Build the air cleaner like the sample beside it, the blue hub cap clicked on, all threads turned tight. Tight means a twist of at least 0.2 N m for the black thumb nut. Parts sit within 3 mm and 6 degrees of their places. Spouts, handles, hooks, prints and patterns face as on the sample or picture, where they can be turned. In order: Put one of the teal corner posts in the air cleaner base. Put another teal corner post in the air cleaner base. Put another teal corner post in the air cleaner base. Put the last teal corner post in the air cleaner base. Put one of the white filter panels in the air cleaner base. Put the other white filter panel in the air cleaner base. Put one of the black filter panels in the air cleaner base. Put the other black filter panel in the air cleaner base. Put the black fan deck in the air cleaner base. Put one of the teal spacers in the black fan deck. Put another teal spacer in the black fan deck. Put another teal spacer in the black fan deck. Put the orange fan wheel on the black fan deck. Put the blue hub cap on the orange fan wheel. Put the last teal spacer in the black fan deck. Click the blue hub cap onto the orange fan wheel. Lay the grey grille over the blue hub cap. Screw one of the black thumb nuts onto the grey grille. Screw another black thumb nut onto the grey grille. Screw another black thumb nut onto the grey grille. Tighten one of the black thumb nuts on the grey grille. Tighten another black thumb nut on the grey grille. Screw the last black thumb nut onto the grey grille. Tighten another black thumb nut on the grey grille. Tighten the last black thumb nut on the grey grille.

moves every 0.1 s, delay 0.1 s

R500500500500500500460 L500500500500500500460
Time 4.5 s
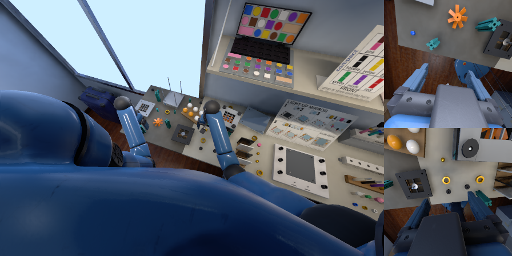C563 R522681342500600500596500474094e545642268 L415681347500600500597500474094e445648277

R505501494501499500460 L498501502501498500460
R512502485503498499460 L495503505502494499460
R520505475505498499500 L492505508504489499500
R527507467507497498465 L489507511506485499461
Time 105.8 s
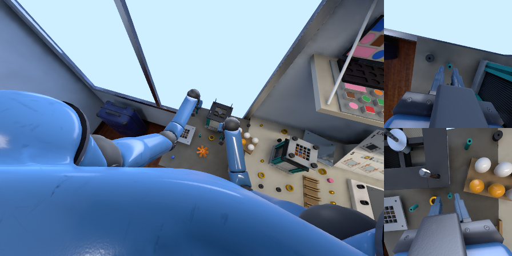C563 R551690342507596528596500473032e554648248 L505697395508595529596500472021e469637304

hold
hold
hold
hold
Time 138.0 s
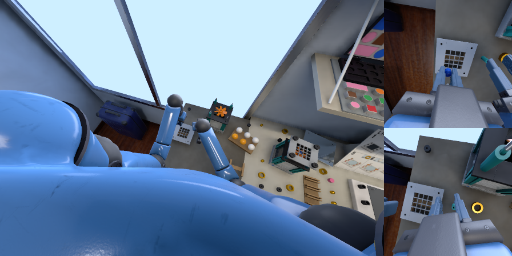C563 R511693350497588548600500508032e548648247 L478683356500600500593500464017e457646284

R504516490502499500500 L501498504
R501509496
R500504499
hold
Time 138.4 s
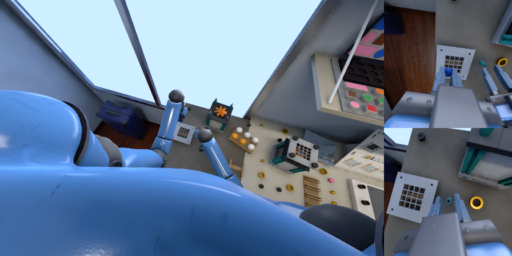C563 R513699346496586550600500509032e550648244 L479683359500600500593500463017e457646285

hold
hold
hold
R499513500
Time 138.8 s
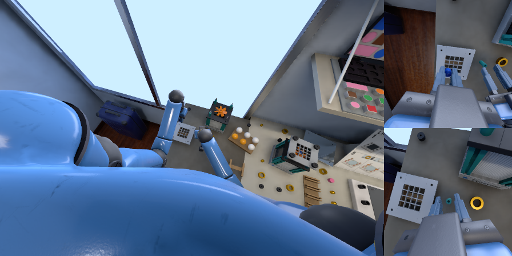C563 R513699346496586550600500509032e550648244 L479683359500600500593500463017e457646285

R499525500
R500525499
R500518499
R500510500
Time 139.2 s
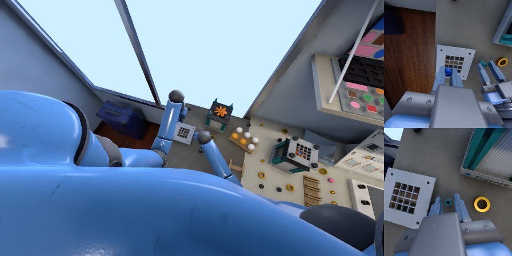C563 R513709345496587550600500509032e550648245 L479683359500600500593500463017e457646285

hold
hold
R500500499500500500468
R500500499
hold
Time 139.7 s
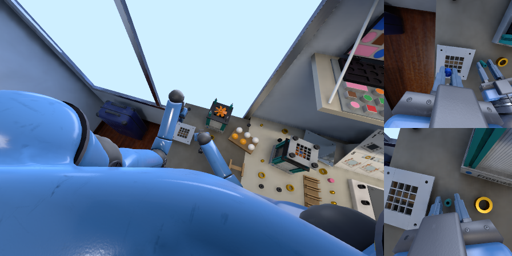C563 R513710346496586550600500509032e550648245 L479683359500600500593500463017e457646285

hold
hold
hold
hold
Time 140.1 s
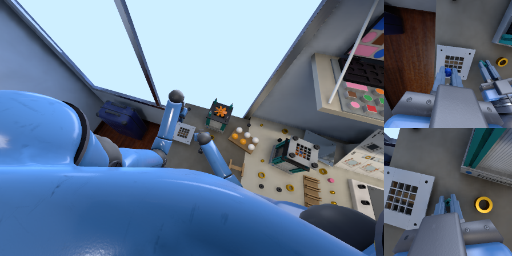C563 R513710346496586550600500509015e550648245 L479683359500600500593500463017e457646285

hold
R500494500 L504496510503500499500
R500489500 L511493521507501498500
R500484500 L526491527509501497500
R503480499 L539490529510501496500
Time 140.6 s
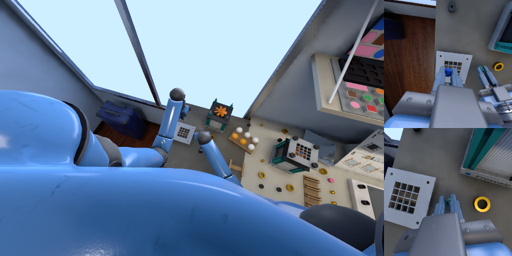C563 R513706346496586550600500509014e550648244 L484680367503600508593500462017e459645289

R515478494500501501500 L545488527508502496500
R528478488 L547486523505502497500
R538477486501502500500 L547483518
R543475487501503499500 L546481514500500500500
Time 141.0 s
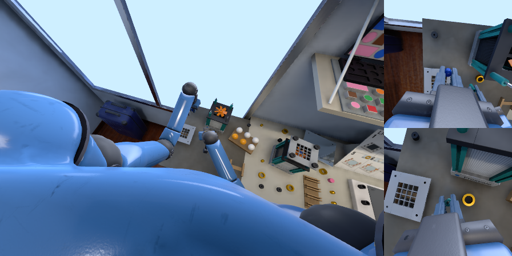C563 R524696341496586551600501507014e554649237 L504674377507598516592500460017e468640298

R544474489500503499500 L546480510498500501500
R544473493499503500500 L547481506495500502500
R544472498 L548482500494500502500
R544471502499502499500 L548485494494499502500
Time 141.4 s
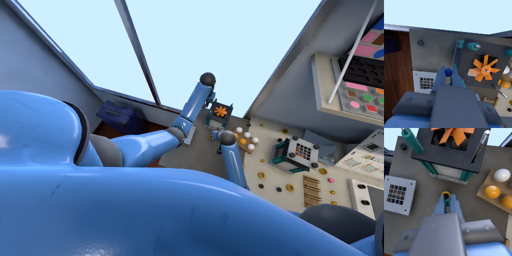C563 R543684338497586550600501504014e555649231 L525666380504599510592500460017e481630310

R544470508500503499500 L545490489494499502500
R542471514 L540495486494499502500
R539472521500502500500 L530499487496500502500
R536476525 L519501490497500501500
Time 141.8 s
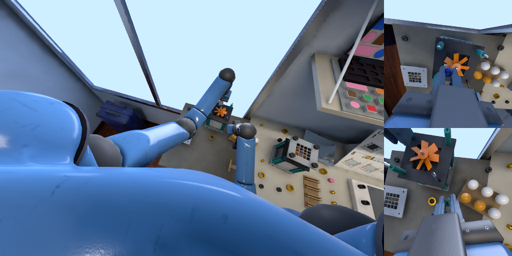C563 R561671344499586550600501501014e555649240 L543664375500600502592500462017e492621314

R527488525500502499500 L509501495
R516498522 L503500498
R507501513 L500500499
hold
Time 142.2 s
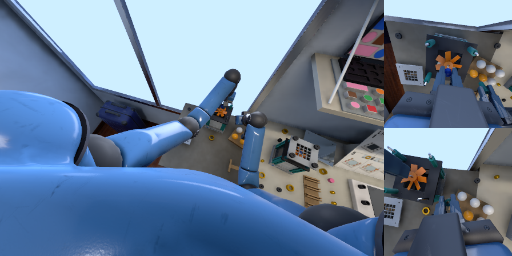C563 R570669353500587550600500499014e557647250 L545664373500600500592500462017e494620313

hold
hold
L500509499
L500518498
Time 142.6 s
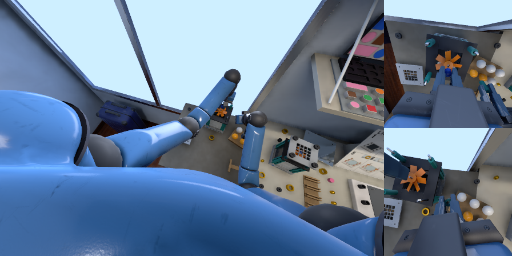C563 R570668353501586550600500499014e557647251 L545666374500600500592500462017e494620314

L500517498
L500510499
L500507500
L500506500
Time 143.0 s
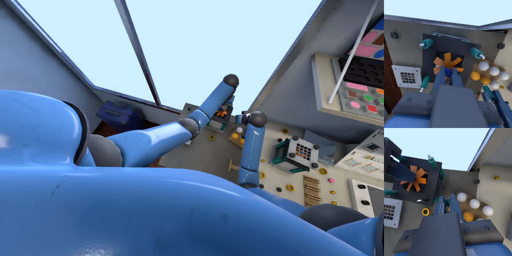C563 R570668353501586550600500499014e557647250 L545671373500600500592500462017e493621312

L500503500
L500501499
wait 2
L499501499500500500514
hold
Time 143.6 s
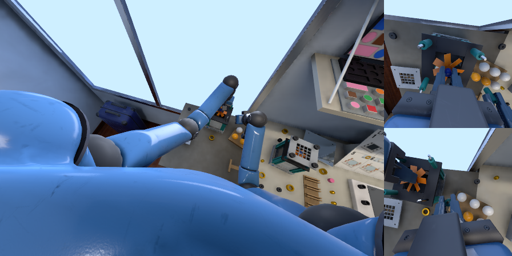C563 R570668353501586550600500499014e557647250 L545672373501600501592500462017e493621312

hold
hold
hold
L500499500
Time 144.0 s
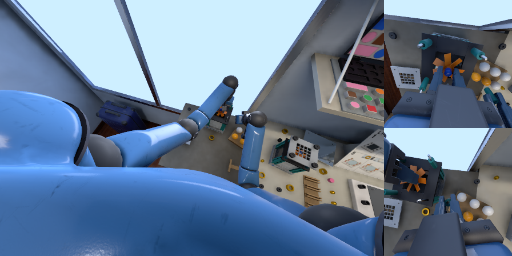C563 R570668353501586550600500499014e557647250 L545672373500600500592500462031e493622312

hold
hold
L500500500
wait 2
L500492500
L500485500500500500469
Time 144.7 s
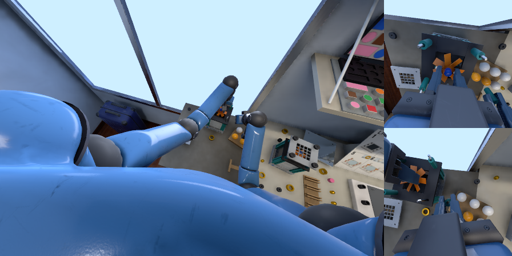C563 R570668353501586550600500499014e557647250 L545672373500600500592500462031e493621312

L500489500
hold
L500499500
hold
